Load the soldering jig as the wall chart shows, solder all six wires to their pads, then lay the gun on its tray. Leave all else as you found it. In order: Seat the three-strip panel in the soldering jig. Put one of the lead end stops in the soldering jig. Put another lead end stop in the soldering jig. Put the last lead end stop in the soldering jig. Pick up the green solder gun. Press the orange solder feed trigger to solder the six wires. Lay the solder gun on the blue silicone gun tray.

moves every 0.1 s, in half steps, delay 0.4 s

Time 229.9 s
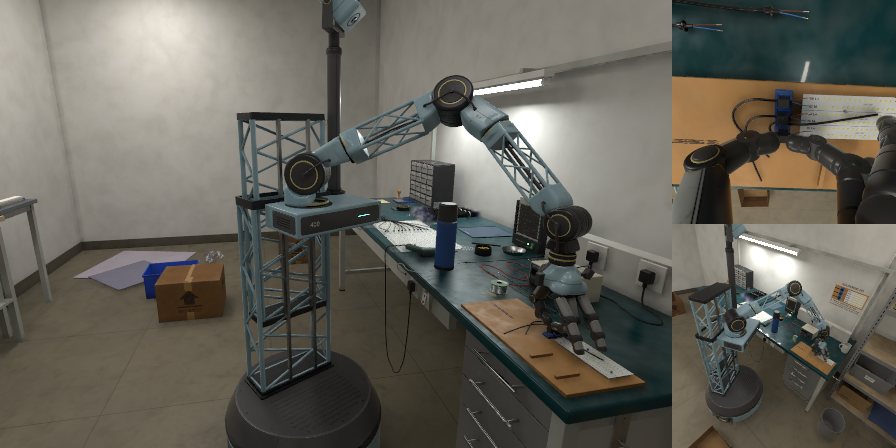C514 R640626476499600500520500402006t500483659i530619661m500512660r470619662e587482547

hold
hold
hold
hold
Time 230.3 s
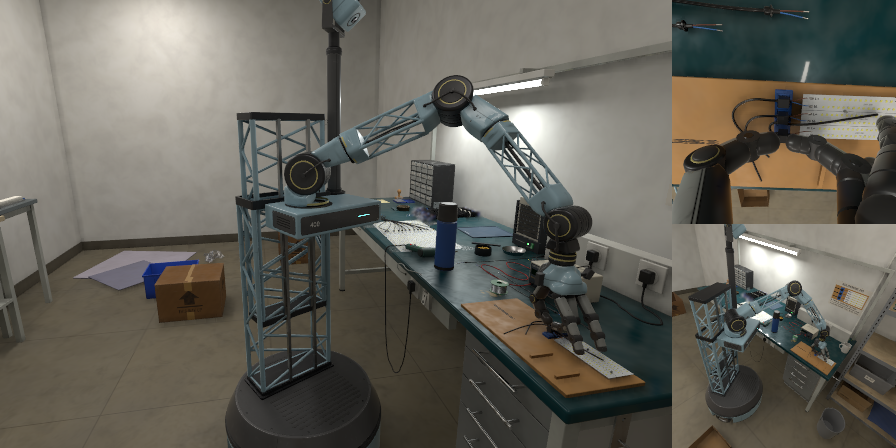C514 R640626476499600500520500402006t500483659i530619661m500512660r470619662e587482547

hold
hold
hold
hold
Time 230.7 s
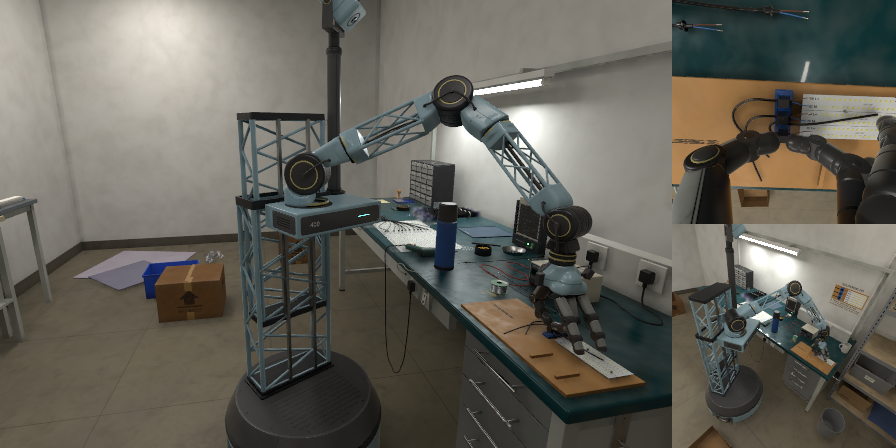C514 R640626476499600500520500402006t500483659i530619661m500512660r470619662e587482547

hold
hold
hold
hold
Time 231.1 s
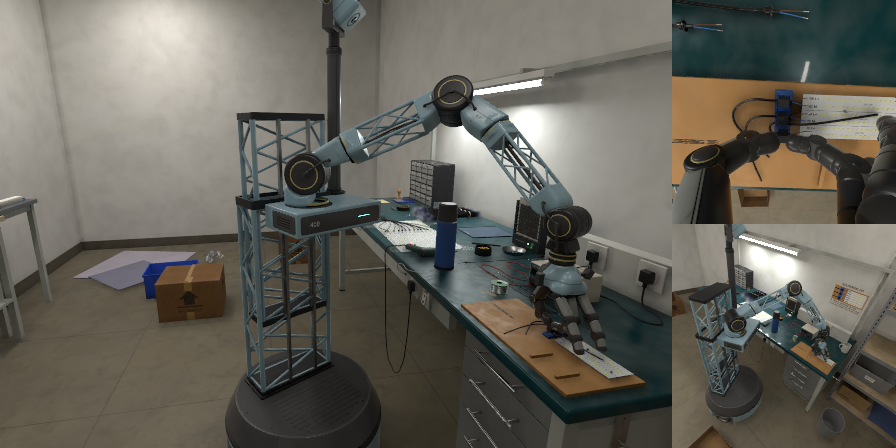C514 R640626476499600500520500402006t500483659i530619661m500512660r470619662e587482547

hold
hold
hold
hold
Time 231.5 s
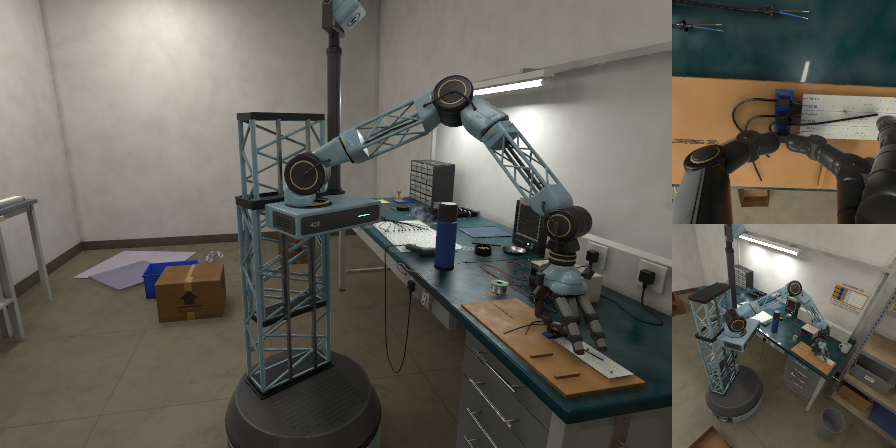C514 R640626476499600500520500402006t500483659i530619661m500512660r470619662e587482547

hold
hold
hold
hold
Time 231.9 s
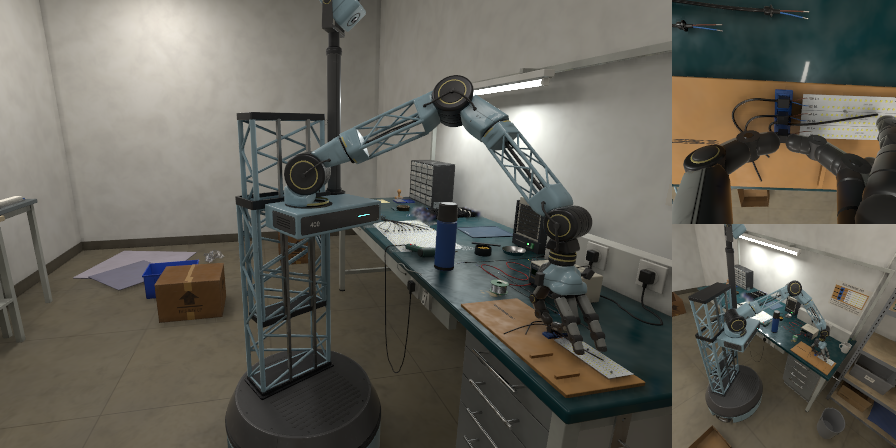C514 R640626476499600500520500402006t500483659i530619661m500512660r470619662e587482547

hold
hold
hold
hold
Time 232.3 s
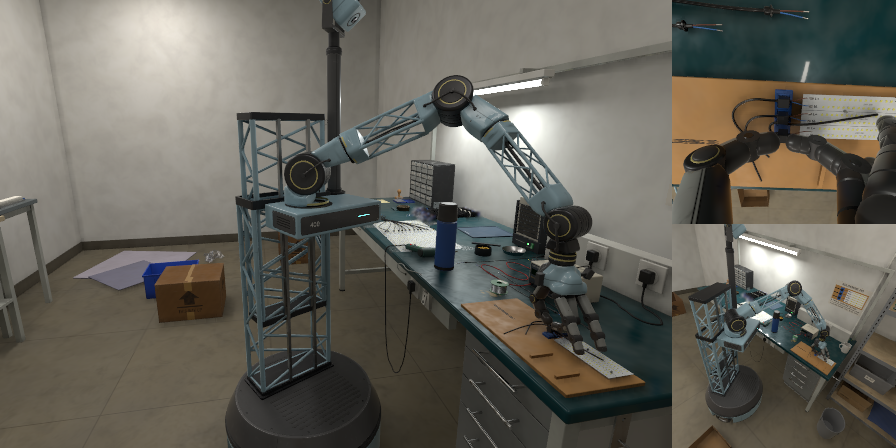C514 R640626476499600500520500402006t500483659i530619661m500512660r470619662e587482547

hold
hold
hold
hold
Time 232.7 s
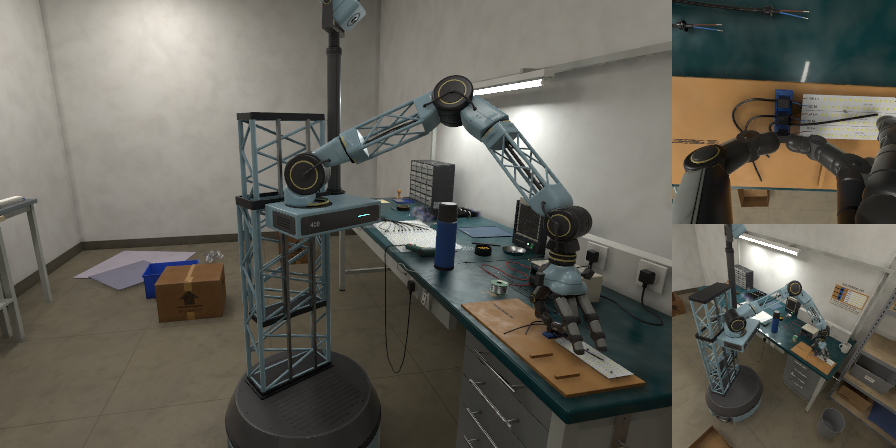C514 R640626476499600500520500402006t500483659i530619661m500512660r470619662e587482547

hold
hold
hold
hold
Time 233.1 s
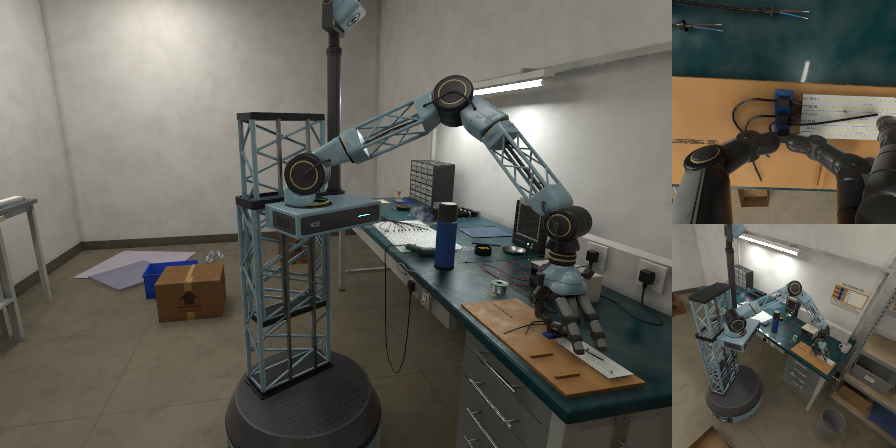C514 R640626476499600500520500402006t500483659i530619661m500512660r470619662e587482547

hold
hold
hold
hold
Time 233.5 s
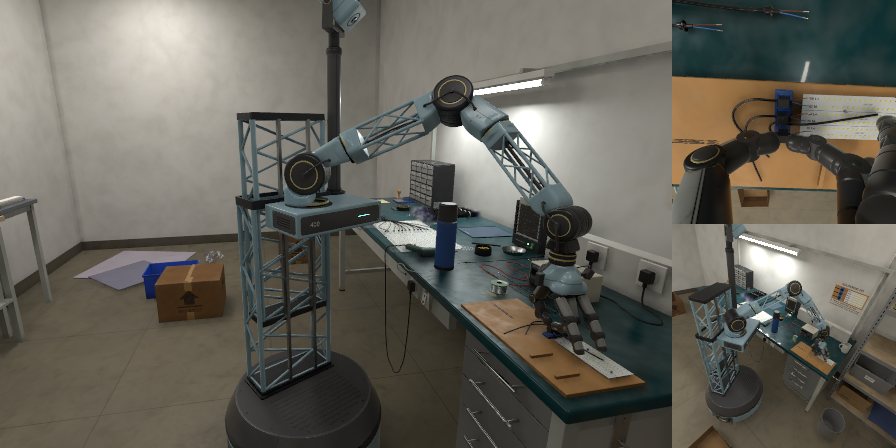C514 R640626476499600500520500402006t500483659i530619661m500512660r470619662e587482547

hold
hold
hold
hold
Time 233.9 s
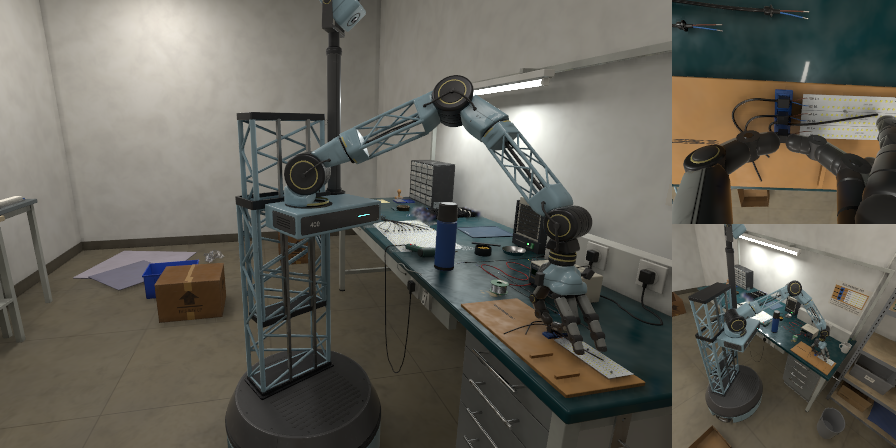C514 R640626476499600500520500402006t500483659i530619661m500512660r470619662e587482547

hold
hold
hold
hold
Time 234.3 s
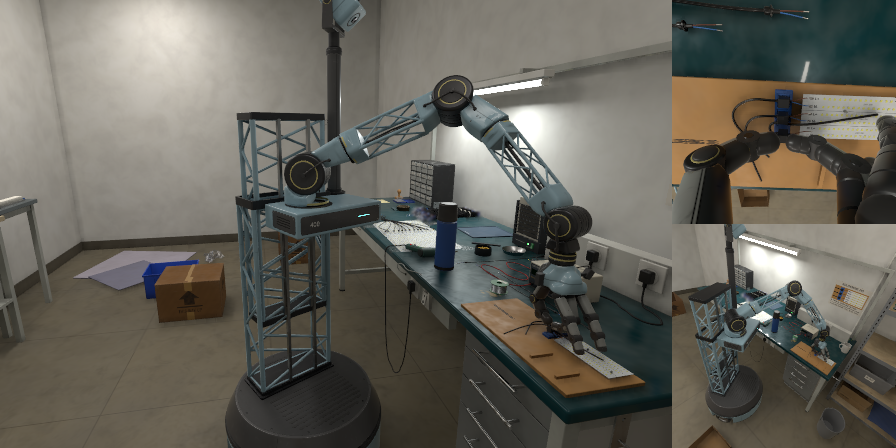C514 R640626476499600500520500402006t500483659i530619661m500512660r470619662e587482547

hold
hold
hold
hold
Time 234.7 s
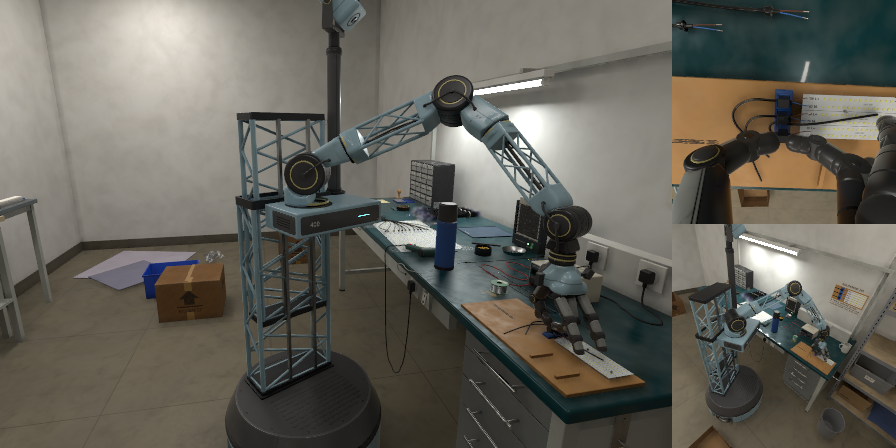C514 R640626476499600500520500402006t500483659i530619661m500512660r470619662e587482547

hold
hold
hold
hold
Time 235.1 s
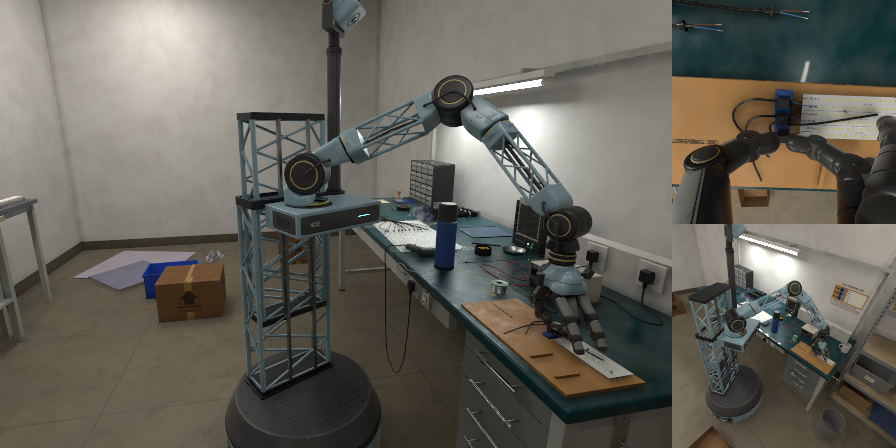C514 R640626476499600500520500402006t500483659i530619661m500512660r470619662e587482547

hold
hold
hold
hold
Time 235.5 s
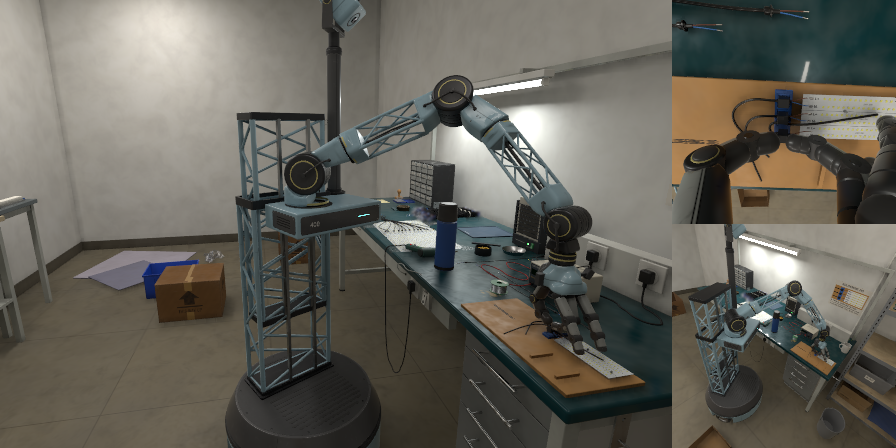C514 R640626476499600500520500402006t500483659i530619661m500512660r470619662e587482547

hold
hold
hold
hold
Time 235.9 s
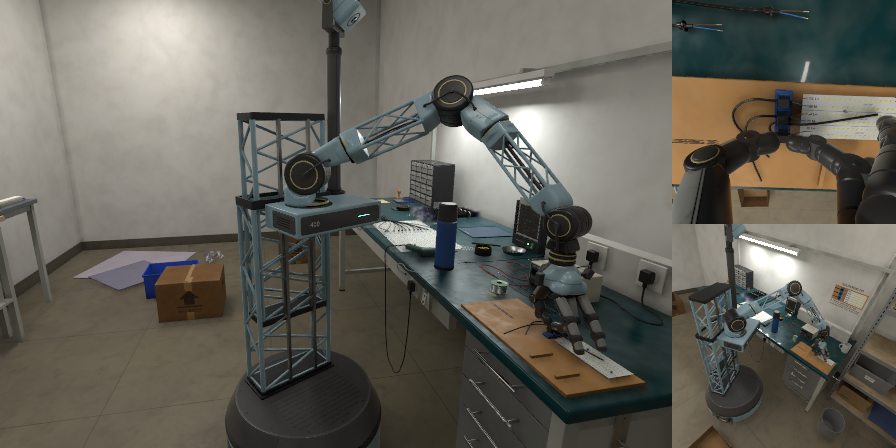C514 R640626476499600500520500402006t500483659i530619661m500512660r470619662e587482547

hold
hold
hold
hold
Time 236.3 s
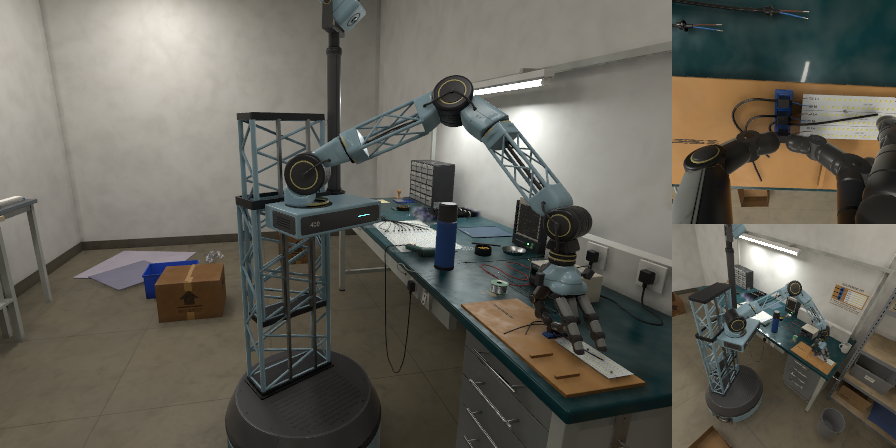C514 R640626476499600500520500402006t500483659i530619661m500512660r470619662e587482547

hold
hold
hold
hold
